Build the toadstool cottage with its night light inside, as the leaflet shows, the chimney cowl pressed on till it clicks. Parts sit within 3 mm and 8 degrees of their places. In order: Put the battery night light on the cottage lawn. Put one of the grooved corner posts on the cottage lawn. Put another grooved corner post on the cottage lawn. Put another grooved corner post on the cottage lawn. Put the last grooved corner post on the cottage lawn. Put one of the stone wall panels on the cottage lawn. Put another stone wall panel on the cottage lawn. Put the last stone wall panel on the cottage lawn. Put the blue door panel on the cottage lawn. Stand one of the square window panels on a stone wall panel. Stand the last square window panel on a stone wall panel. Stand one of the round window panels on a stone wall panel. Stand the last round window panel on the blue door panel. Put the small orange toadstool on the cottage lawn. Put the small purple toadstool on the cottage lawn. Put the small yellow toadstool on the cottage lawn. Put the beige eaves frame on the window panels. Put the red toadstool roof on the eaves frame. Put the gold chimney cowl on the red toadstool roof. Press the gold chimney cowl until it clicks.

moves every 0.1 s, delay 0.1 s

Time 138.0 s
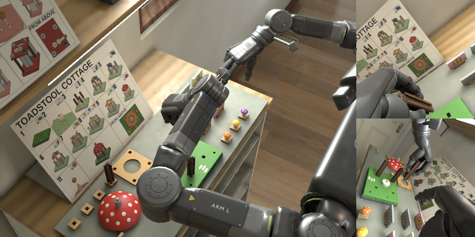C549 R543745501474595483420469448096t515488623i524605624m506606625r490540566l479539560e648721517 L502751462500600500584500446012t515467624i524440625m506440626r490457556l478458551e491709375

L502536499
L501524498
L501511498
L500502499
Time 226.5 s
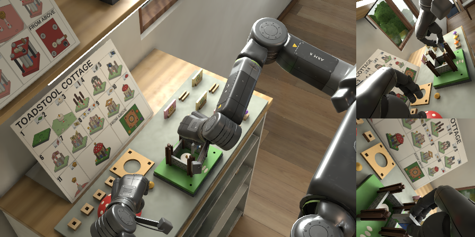C549 R513749443523590536417499556002t515539625i524555626m506556625r490542558l478542552e558690481 L476743394504595531488531406021t515471625i524435626m507435625r490460566l478461560e507708290

R502503500e499490494
R502502500e499491494
R502502500e499493495
R501504500e499495496
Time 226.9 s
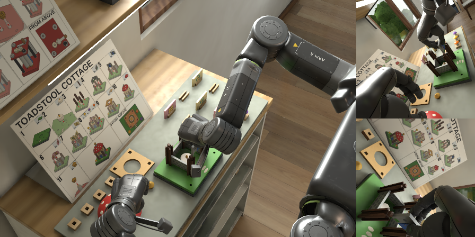C549 R513750443523590537417498556002t515538625i524555626m506556625r490542558l478542552e558687479 L476743393504595531488531406021t515471625i524435626m507435625r490460566l478461560e507708290

R501504500e499496496
R501505501e499498497
R502503501e499498497
hold
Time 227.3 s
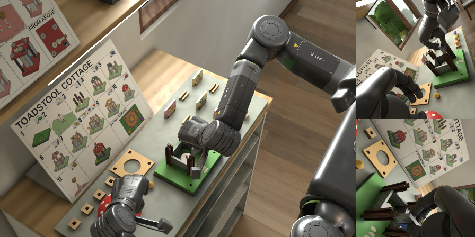C549 R513752443523590537417498556002t515538625i524555626m506556625r490542558l478542552e558685478 L476743393504595531488531406021t515471625i524435626m507435625r490460566l478461560e506708290

hold
hold
R501507500
R501516500
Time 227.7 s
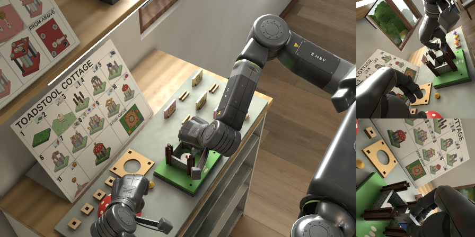C549 R513753443523590537417498556002t515538625i524555626m506556625r490542558l478542552e557686478 L476743393504595531488531406021t515471625i524435626m507435625r490460566l478461560e507708290

R501521500
R501522500
R501521501
R502521501
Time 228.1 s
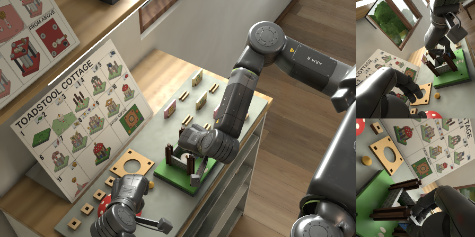C549 R513763443523590537417498556002t515538625i524555626m506556625r490542558l478542552e556692478 L476743393504595531488531406021t515471625i524435626m507435625r490460566l478461560e507708290

R501520501
R501519500
R501514500
R502509500
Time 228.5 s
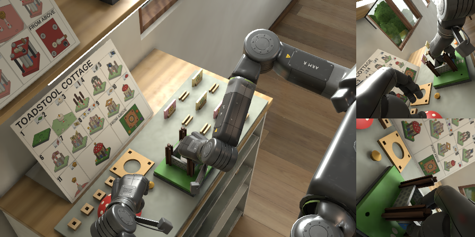C549 R513771443523590537417498556002t515538625i524555626m506556626r490542558l478542552e554697477 L476743393504595531488531406021t515471625i524435626m507435625r490460566l478461560e507708290

hold
hold
hold
hold
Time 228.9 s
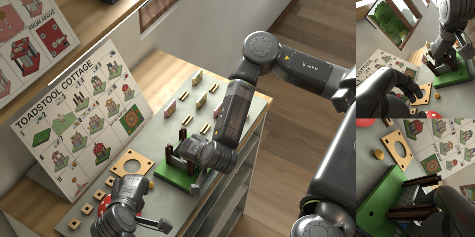C549 R513771443523590537417498556002t515539625i524555626m506556625r490542558l478542552e554697477 L476743393504595531488531406021t515471625i524435626m507435625r490460566l478461560e507708290

hold
Rt501505498i499497499m500498499
Rt501500500i500499500m500499500
Rt500499500i500501500m500501500
Rt500499500i500502500m500502500
Rt500498500i500503500m500503500
